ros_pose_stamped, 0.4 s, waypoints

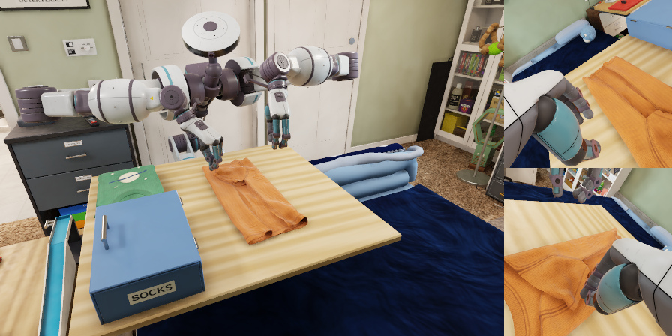R 567 -210 924, -1 7 -100, 93 37 1, 0, tips 16 59 151, 27 64 154, 5 66 154. L 670 -22 1001, -2 -8 -100, -96 28 0, 39, tips 21 -28 153, 30 -88 155, 6 -88 155. Base. Camera 1467 -595 1407, -76 46 -46, 53 85 -2
right_pose: {position: {x: 0.5666, y: -0.2099, z: 0.9244}, orientation: {x: -0.562, y: -0.826, z: -0.024, w: 0.024}}
right_gripper: {position: 0.0000}
right_thumb: {thumb_x: 0.0162, thumb_y: 0.0588, thumb_z: 0.1509}
right_index: {index_x: 0.0274, index_y: 0.0642, index_z: 0.1543}
right_middle: {middle_x: 0.0050, middle_y: 0.0661, middle_z: 0.1539}
left_pose: {position: {x: 0.6704, y: -0.0219, z: 1.0007}, orientation: {x: 0.598, y: -0.801, z: 0.028, w: 0.033}}
left_gripper: {position: 0.0394}
left_thumb: {thumb_x: 0.0211, thumb_y: -0.0283, thumb_z: 0.1531}
left_index: {index_x: 0.0300, index_y: -0.0879, index_z: 0.1548}
left_middle: {middle_x: 0.0058, middle_y: -0.0883, middle_z: 0.1545}
base: {forward: 0.0000, left: 0.0000, turn_left: 0.000}

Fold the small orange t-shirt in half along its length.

right_pose: {position: {x: 0.6167, y: -0.2204, z: 0.9580}, orientation: {x: -0.609, y: -0.792, z: -0.031, w: 0.017}}
right_thumb: {thumb_x: 0.0223, thumb_y: 0.0673, thumb_z: 0.1469}
right_index: {index_x: 0.0299, index_y: 0.0547, index_z: 0.1508}
right_middle: {middle_x: 0.0055, middle_y: 0.0621, middle_z: 0.1524}
left_pose: {position: {x: 0.7159, y: -0.0368, z: 0.9946}, orientation: {x: 0.605, y: -0.795, z: 0.029, w: 0.042}}
left_gripper: {position: 0.0395}
left_thumb: {thumb_x: 0.0212, thumb_y: -0.0280, thumb_z: 0.1531}
left_index: {index_x: 0.0300, index_y: -0.0880, index_z: 0.1548}
left_middle: {middle_x: 0.0058, middle_y: -0.0884, middle_z: 0.1545}
base: {forward: -0.0003, left: 0.0003, turn_left: 0.000}
